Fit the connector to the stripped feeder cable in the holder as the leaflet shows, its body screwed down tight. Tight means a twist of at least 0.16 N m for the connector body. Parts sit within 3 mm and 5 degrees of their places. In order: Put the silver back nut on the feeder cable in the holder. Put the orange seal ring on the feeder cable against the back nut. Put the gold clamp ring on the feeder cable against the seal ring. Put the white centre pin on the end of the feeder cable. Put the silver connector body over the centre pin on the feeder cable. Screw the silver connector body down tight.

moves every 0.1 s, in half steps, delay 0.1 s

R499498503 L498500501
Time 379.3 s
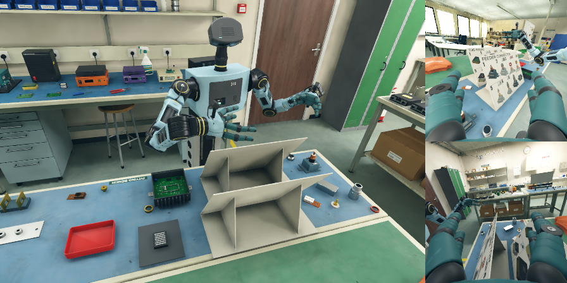C533 R528599431593507536535513407112t519434631i519566631m481566631r481434631e446641464 L619624526445507417416490554112t519566631i519434631m481434631r481566631e598665607

B500501499
B498505495
L499498503 B496510490
B494516485
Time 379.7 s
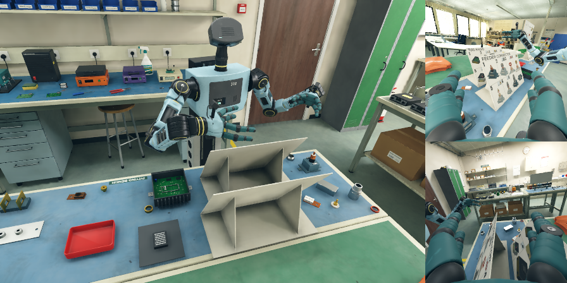C533 R527599431593507535534513407112t519434631i519566631m481566631r481434631e446641465 L620624525445507417417490555112t519566631i519434631m481434631r481566631e599665607

R501498506 B493521480
B492526475
B490530471
B488535466
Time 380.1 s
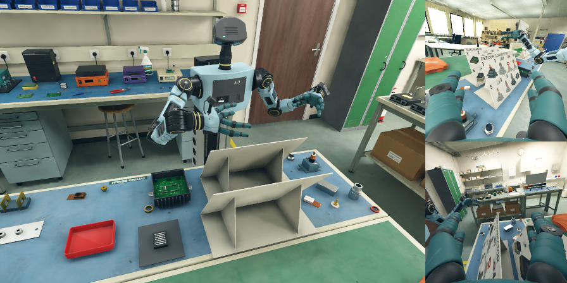C533 R525599438595507529528513405112t519434631i519566631m481566631r481434631e447641475 L624624526439507421421490560112t519566631i519434631m481434631r481566631e607665608

B487539462
B486544458
B485548454
B484552450
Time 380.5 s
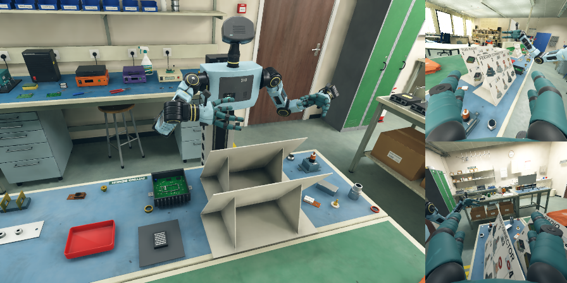C533 R522599452598507516515513402112t519434631i519566631m481566631r481434631e450641502 L632624525429507430430490570112t519566631i519434631m481434631r481566631e628665609

B483555447
R502498503 B482558444
B481561441
B481564439
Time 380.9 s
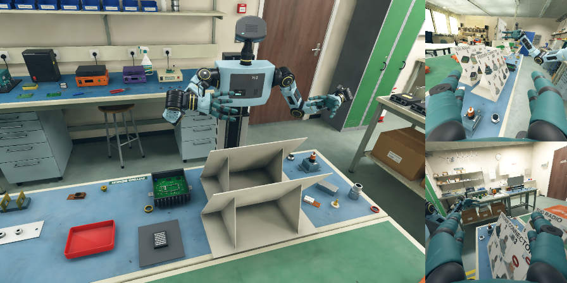C533 R521599467600507501500513401112t519434631i519566631m481566631r481434631e456641523 L640624524420507441441490580112t519566631i519434631m481434631r481566631e646665608

B480566437
B480568435
B479570434
B479571433
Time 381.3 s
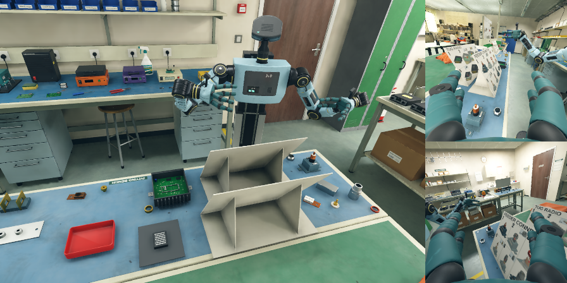C533 R524599487598507482481513403112t519434631i519566631m481566631r481434631e470641554 L651624520410507458457490590112t519566631i519434631m481434631r481566631e673665601

B479571432
B479571431
B479571431
B480571432
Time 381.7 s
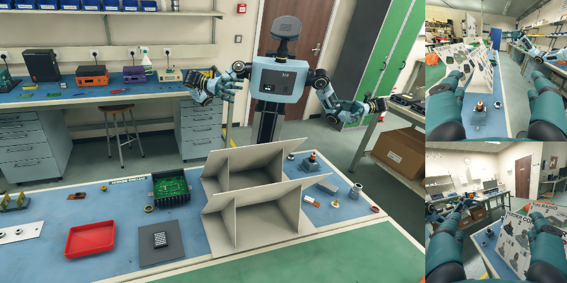C533 R530599507592507462462513409112t519434631i519566631m481566631r481434631e491641584 L662624513403507477477490597112t519566631i519434631m481434631r481566631e699665588

B480570433
B479569435
L501500502 B480567436
B481565438
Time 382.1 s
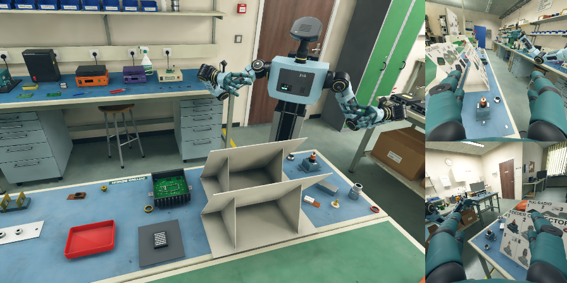C533 R542599527582507443442513419112t519434631i519566631m481566631r481434631e525641614 L672624504400507500499490599112t519566631i519434631m481434631r481566631e728665566

B481563440
B481560442
B482557445
B484553449
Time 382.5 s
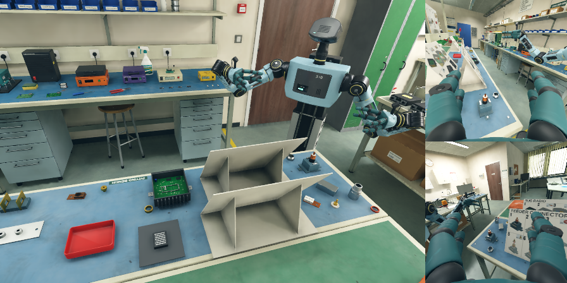C533 R553599539572507430430513430112t519434631i519566631m481566631r481434631e546641626 L677624496401507515514490598112t519566631i519434631m481434631r481566631e740665551

B485550452
B485546456
B486542460
B488537464
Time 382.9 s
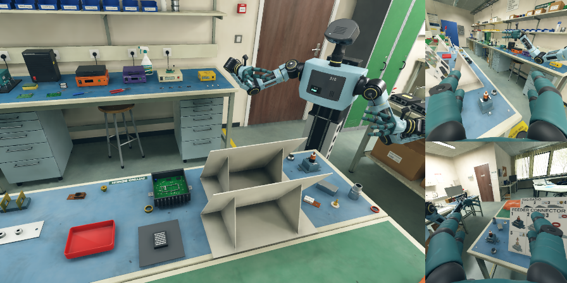C533 R564599548561507421421513440112t519434631i519566631m481566631r481434631e570641636 L681624488405507529528490595112t519566631i519434631m481434631r481566631e751665533

B490533468
B491528473
B492523478
B493518482
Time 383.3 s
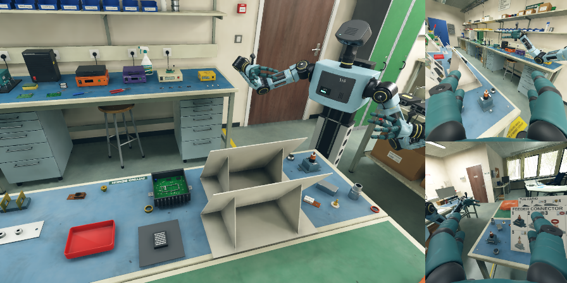C533 R573599554553507415415513448112t519434631i519566631m481566631r481434631e590641641 L683624482408507538537490592112t519566631i519434631m481434631r481566631e758665518

B495513487
B497508492
hold
hold
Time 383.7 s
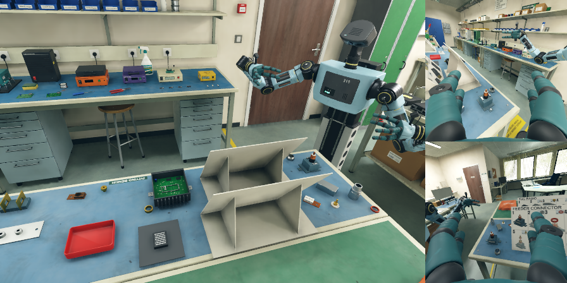C533 R575599556551507414414513451112t519434631i519566631m481566631r481434631e594641642 L683624481409507541540490591112t519566631i519434631m481434631r481566631e760665515

hold
hold
hold
hold
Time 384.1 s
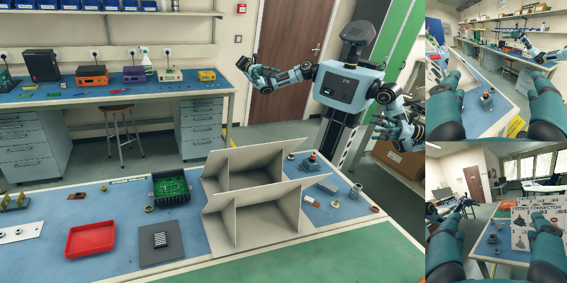C533 R575599556551507414414513450112t519434631i519566631m481566631r481434631e595641642 L683624481409507541540490591112t519566631i519434631m481434631r481566631e760665515

hold
hold
hold
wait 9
L495500503502502499500
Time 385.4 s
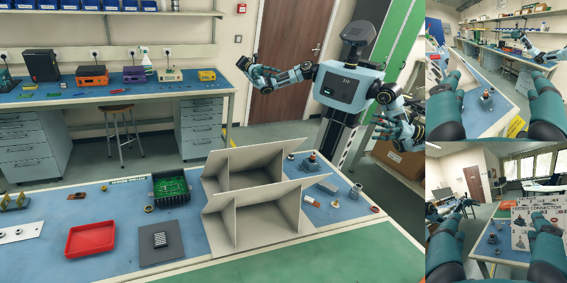C533 R575599556551507414414513450112t519434631i519566631m481566631r481434631e595641642 L683624481409507541540490591112t519566631i519434631m481434631r481566631e760665515

L483502507505504497500e487502489
L461502513509508492500e475504480
L439504521514514488500e459504468
L417504532518518478500e443500457
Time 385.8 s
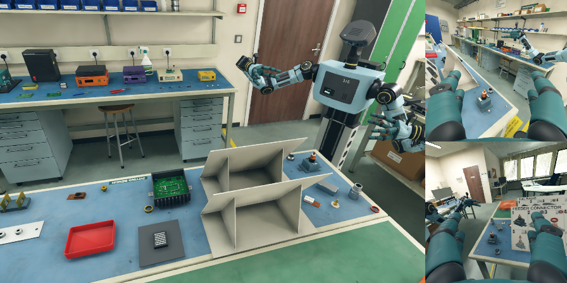C533 R575599556551507414414513450112t519434631i519566631m481566631r481434631e594641642 L679625482410508543542486590112t519566631i519434631m481434631r481566631e758665514

L397504545520522470500e429496449
L380504560519524464500e417490439
L369504573515524454500e406482432
L364506588510520446500e398470427
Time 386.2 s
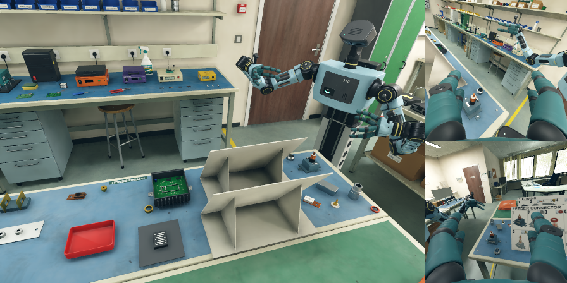C533 R575599556551507414414513450112t519434631i519566631m481566631r481434631e595641642 L660626491420518557550467580112t519566631i519434631m481434631r481566631e744664503

L364510597501514437500e394454425
L372516602492508433500e395440426
L385524596482498429500e397424430
L398532584474486430500e405412435
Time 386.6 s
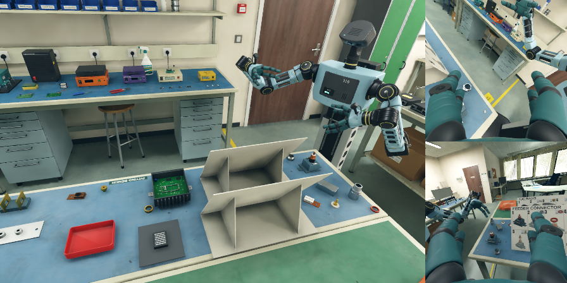C533 R575599556551507414414513450112t519434631i519566631m481566631r481434631e594641642 L641628504434541563543452577112t519566631i519434631m481434631r481566631e732659494

L413540566464474433500e413404441
L429548541456464440500e424398449
L442550515451456447500e437394455
L456546491449450455500e447394464
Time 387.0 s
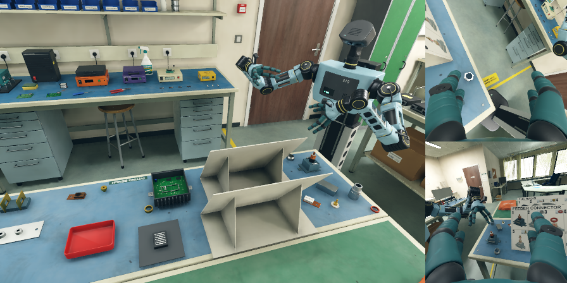C533 R575599556551507414414513450112t519434631i519566631m481566631r481434631e595641642 L627636514449573544516457589112t519566631i519434631m481434631r481566631e717645485

L469540470449446467500e462402471
L479532455452446477500e471406478
L485522446454452485500e481420483
L492514447462458490500e486430487
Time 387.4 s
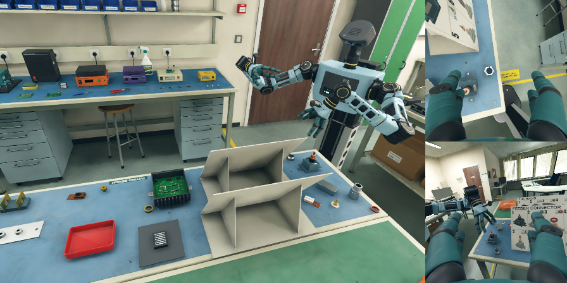C533 R575599556551507414414513450112t519434631i519566631m481566631r481434631e595641642 L621643508458590505480485597112t519566631i519434631m481434631r481566631e709626479

L496508454469468495500e493450492
L499504466478476499500e497466495
L501500478
hold
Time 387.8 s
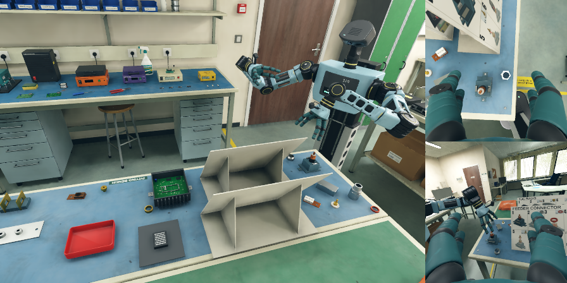C533 R575599556551507414414513450112t519434631i519566631m481566631r481434631e595641642 L620645501460591487466498594112t519566631i519434631m481434631r481566631e708620478

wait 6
L504498502
hold
hold
hold
hold
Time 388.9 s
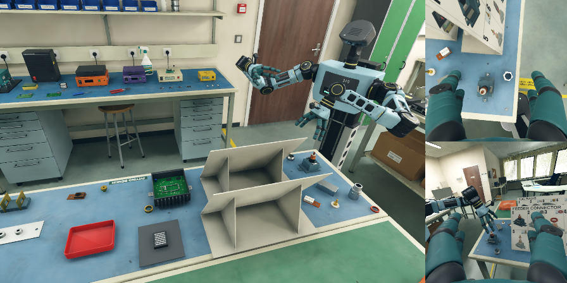C533 R575599556551507414414513450112t519434631i519566631m481566631r481434631e595641642 L621644501461591485464500593112t519566631i519434631m481434631r481566631e708618478

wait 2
L500510512506486503500t500488500i500512500m500512500r500488500
L497526523515470505500
L492554535527444510500t500489500i500511500m500511500r500489500
L491576540536424514500t500489499i500510499m500510499r500490499
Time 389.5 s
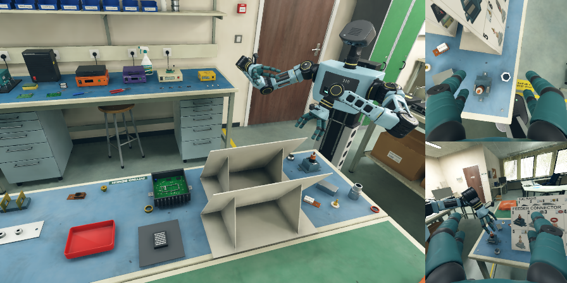C533 R575599556551507414414513450112t519434631i519566631m481566631r481434631e595641642 L620647502460591485456495590095t519555631i519444632m481444632r481556632e708619478

L491590540541410516500t500489498i500511500m500511500r500489500
L491594537547404517500t500489493i500511495m500511495r500489495
L494596534549400518500t500485484i500512488m500512488r500488488
L495596528549400518500t500485483i500517482m500517482r500483482
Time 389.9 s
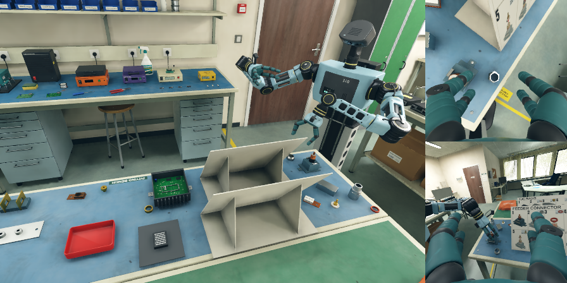C533 R575599556551507414414513450112t519434631i519566631m481566631r481434631e595641642 L618661508460591487421473556069t519542627i519456629m481456629r481544629e706628480

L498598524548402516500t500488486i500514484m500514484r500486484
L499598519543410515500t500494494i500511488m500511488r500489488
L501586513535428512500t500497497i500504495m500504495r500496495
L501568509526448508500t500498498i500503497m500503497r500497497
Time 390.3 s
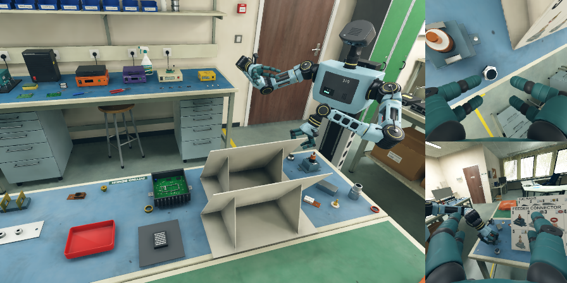C533 R575599556551507414414513450112t519434631i519566631m481566631r481434631e595641642 L617678512458590489410458496038t519527611i519473611m481473611r481527611e708642486

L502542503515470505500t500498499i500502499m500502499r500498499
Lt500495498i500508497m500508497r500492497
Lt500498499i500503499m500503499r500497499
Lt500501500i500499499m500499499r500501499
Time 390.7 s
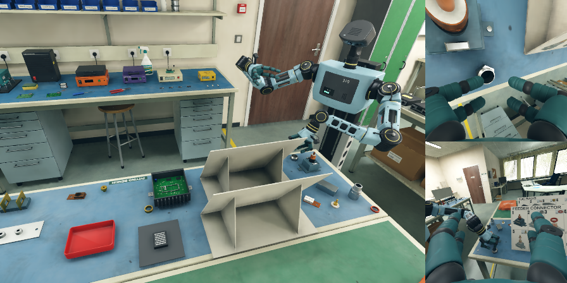C533 R575599556551507414414513450112t519434631i519566631m481566631r481434631e595641642 L617683513458590489412456481030t519523609i519477610m481477610r481523610e709645487

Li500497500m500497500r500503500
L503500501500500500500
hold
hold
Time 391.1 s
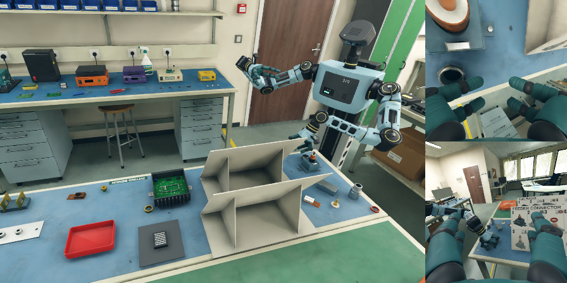C533 R575599556551507414414513450112t519434631i519566631m481566631r481434631e595641642 L617684513458590489412456481034t519525610i519475609m481475609r481525609e709645487

hold
L512490500507486496500
L523482500516468491500
L541484499528444484500
L553494500532430479500
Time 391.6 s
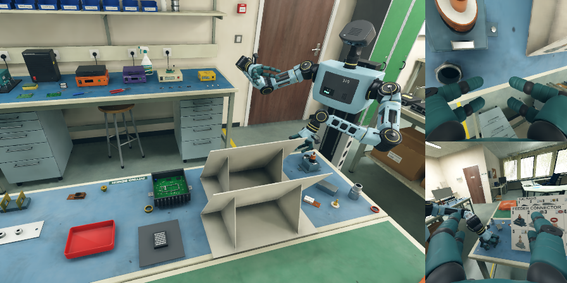C533 R575599556551507414414513450112t519434631i519566631m481566631r481434631e595641642 L618683513460591489413459474034t519525610i519475609m481475609r481525609e709645487

L555502499530432480500
L547508501522446483500
L532506500514466488500
hold
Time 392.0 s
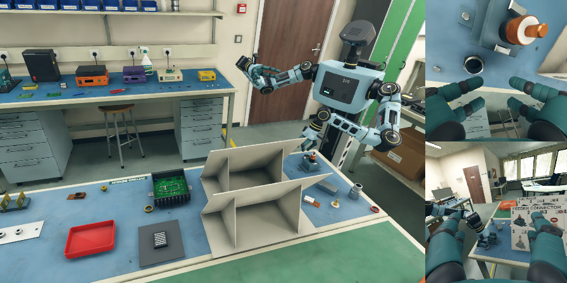C533 R575599556551507414414513450112t519434631i519566631m481566631r481434631e595641642 L626682513472596492424474440034t519525610i519475609m481475609r481525609e710647488

hold
hold
hold
hold
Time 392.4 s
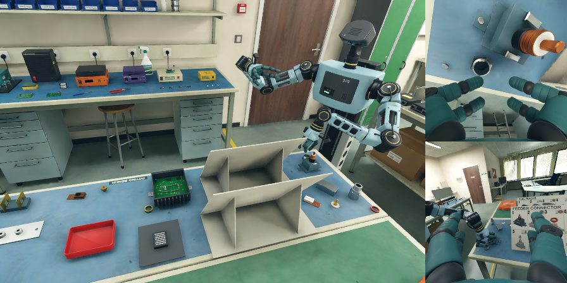C533 R575599556551507414414513450112t519434631i519566631m481566631r481434631e595641642 L628683513476597493428478434034t519525610i519475609m481475609r481525609e710648488

hold
L515496503496512505500
L532494503489526509500
L549492504480546514500
L559494506474558515500
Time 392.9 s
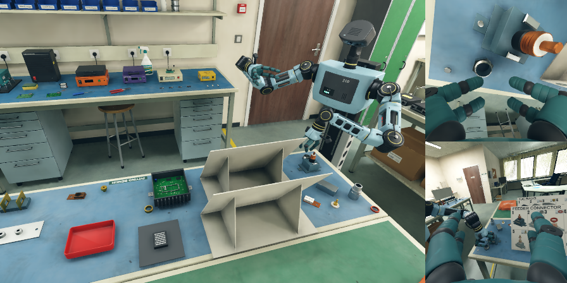C533 R574599556551507414414513450112t519434631i519566631m481566631r481434631e595641642 L630682513473596492424474440034t519525610i519475609m481475609r481525609e712647488

L551502505476554514500
L540510505480542509500
L523510503487526505500
L513506502
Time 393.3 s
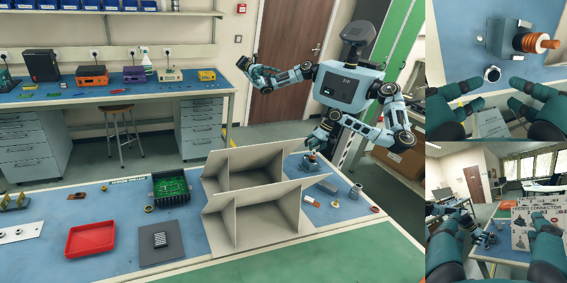C533 R575599556551507414414513450112t519434631i519566631m481566631r481434631e595641642 L638683514463592489414462467034t519525610i519475609m481475609r481525609e723645484

hold
hold
hold
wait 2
L495512499504500486500
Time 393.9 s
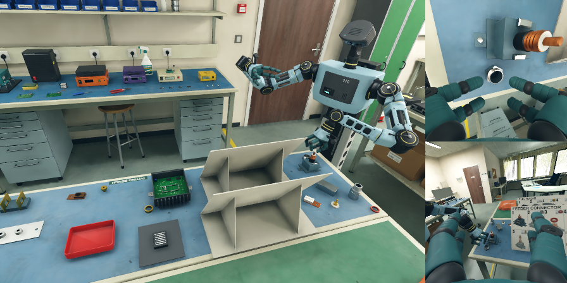C533 R575599556551507414414513450112t519434631i519566631m481566631r481434631e595641642 L638683514463592488413461471034t519525610i519475609m481475609r481525609e725645483

L488526495509502472500
L480538493515502454500
L478542494519502445500
L484544496517502449500
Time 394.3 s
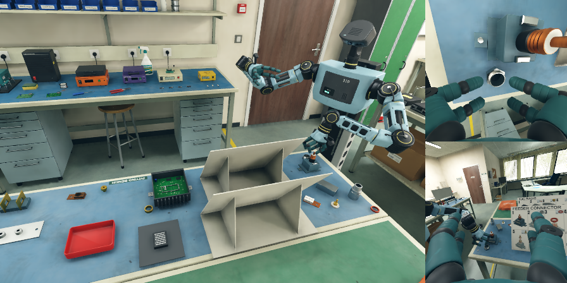C533 R575599556551507414414513450112t519434631i519566631m481566631r481434631e595641642 L637688513478597493407477470034t519525610i519475609m481475609r481525609e716645485

L490544499512502461500
L497542499507502475500
L500538500
L503532501
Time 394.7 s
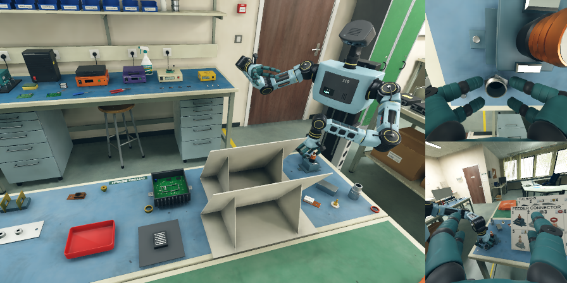C533 R574599556551507414414513450112t519434631i519566631m481566631r481434631e595641642 L635694513498600500405498470034t519525610i519475609m481475609r481525609e708646488

L503526501
L503518501
hold
hold
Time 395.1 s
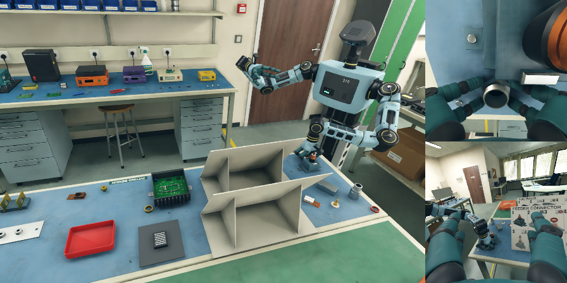C533 R575599556551507414414513450112t519434631i519566631m481566631r481434631e595641642 L635698513500600500404500470034t519525609i519475609m481475609r481525609e708647489

Li500499501r500501501
Lt500501501m500499501
hold
Lt500495500i500505500m500505500r500495500
L503504501
L503502501t500495500
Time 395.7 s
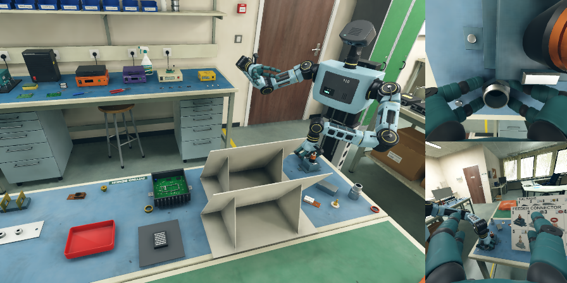C533 R575599556551507414414513450112t519434631i519566631m481566631r481434631e595641642 L635698513500600500404500470033t519524609i519476609m481476609r481524609e708647489

Lt500495500i500505500m500505500r500495500
Lt500495500i500500501m500505500r500495500
Lt500499500i500501500m500501500r500499500
Lt500499499i500503498m500503498r500497498
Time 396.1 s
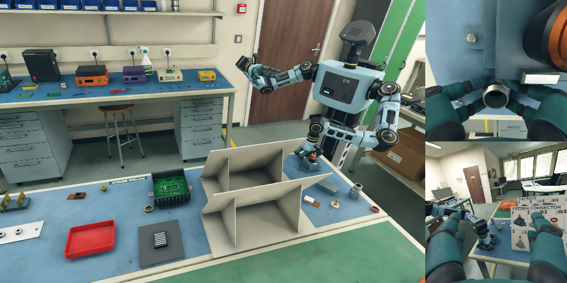C533 R575599556551507414414513450112t519434631i519566631m481566631r481434631e595641642 L635698513500600500404500470022t519518609i519480609m481481609r481519609e708647489

Lt500497497i500507496m500507496r500494496
L502502499t500495496i500509494m500509494r500492494
L502496499i500508495m500508495r500493495
L502476499t500495498i500508496m500508496r500492496
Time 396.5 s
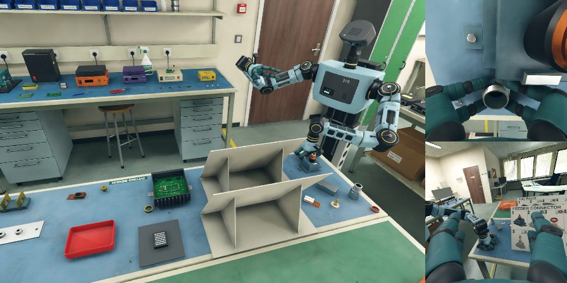C533 R575599556551507414414513450112t519434631i519566631m481566631r481434631e595641642 L635699513500600500404500470019t519517608i519482608m481483608r481517608e708647489

L502450499501506502500
L502426496501534502500
L502410492500568500500
L501408486500594500500
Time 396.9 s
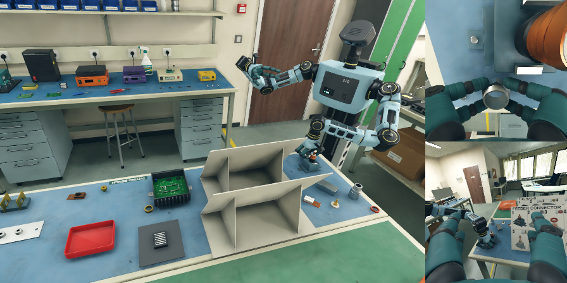C533 R575599556551507414414513450112t519434631i519566631m481566631r481434631e595641642 L635693513500600501403500475018t519517608i519483608m481483608r481517608e707645488

L500414479500608500500
L500424472500612500500
L499432466500614500500
L498440457500614500500e498438476
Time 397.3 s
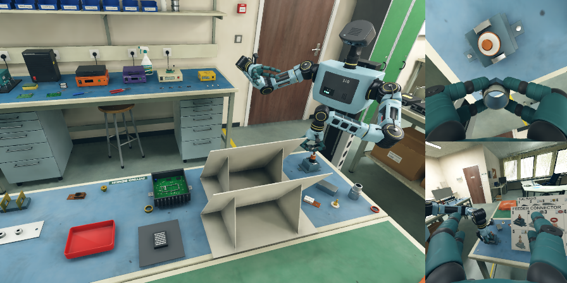C533 R574599556551507414414513450112t519434631i519566631m481566631r481434631e595641642 L635679510500600500404500529018t519517608i519483608m481483608r481517608e706637484

L498448448500614500500
L498462436500608500500
L497478430500598500500
L497498442500576500500
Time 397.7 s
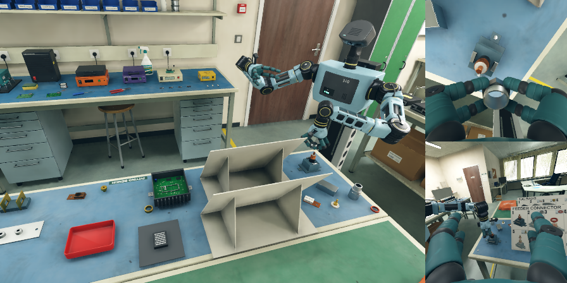C533 R575599556551507414414513450112t519434631i519566631m481566631r481434631e595641642 L634670501500600501444500583018t519517608i519483608m481483608r481517608e707627480

L499510459500552500500
L501514478498530501500
hold
hold
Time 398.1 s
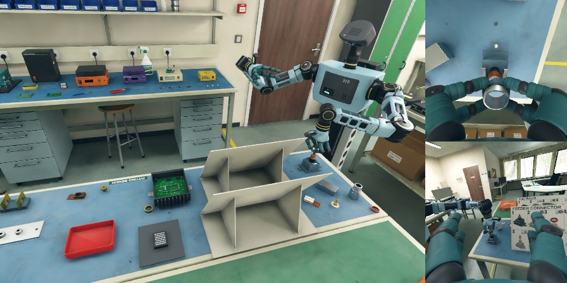C533 R575599556551507414414513450112t519434631i519566631m481566631r481434631e595641642 L633671494501600501469500595018t519517608i519483608m481483608r481517608e708626479

L503500501
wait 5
L503500501
L502502499
L502506499
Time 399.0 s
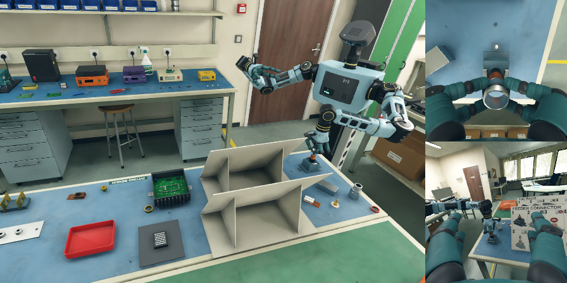C533 R575599556551507414414513450112t519434631i519566631m481566631r481434631e595641642 L633672494500600500472500596018t519517608i519483608m481483608r481517608e708627479

L502508499
L503512501
L503512501
L503514501
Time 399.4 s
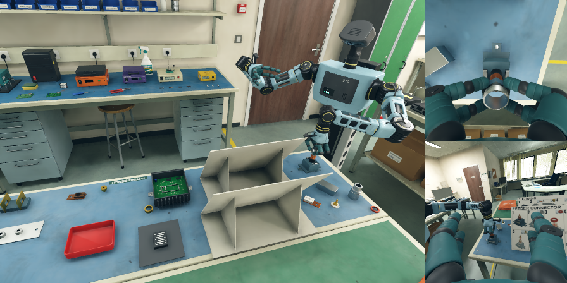C533 R575599556551507414414513450112t519434631i519566631m481566631r481434631e595641642 L633673494500600500472500596018t519517608i519483608m481483608r481517608e708627479

L503512501
L503514501
L503514501
L503514501
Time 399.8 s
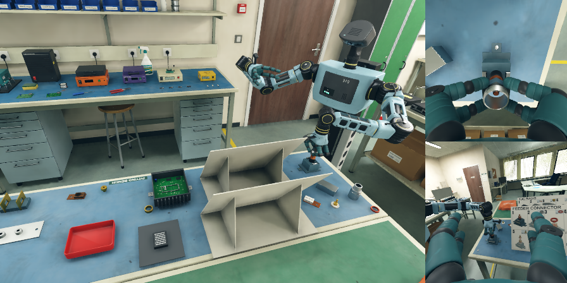C533 R575599556551507414414513450112t519434631i519566631m481566631r481434631e595641642 L633676494500600500472500596018t519517608i519483608m481483608r481517608e708628480

L503514501
L503514501
L503514501
L503514501
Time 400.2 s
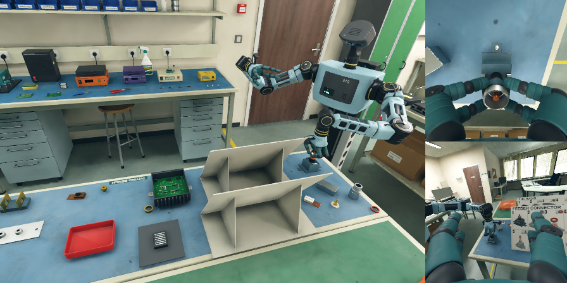C533 R575599556551507414414513450112t519434631i519566631m481566631r481434631e595641642 L633678494500600500472500596018t519517608i519483608m481483608r481517608e708629480

L503512501
L503512501
L503512501
L503514501
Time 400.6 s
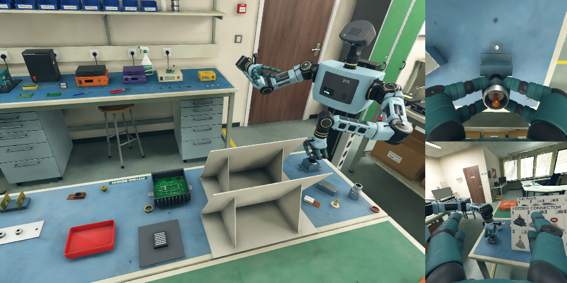C533 R575599556551507414414513450112t519434631i519566631m481566631r481434631e595641642 L633681494500600500472500596018t519517608i519483608m481483608r481517608e708630480

L501514502
L501514502
L503514501
L503514501
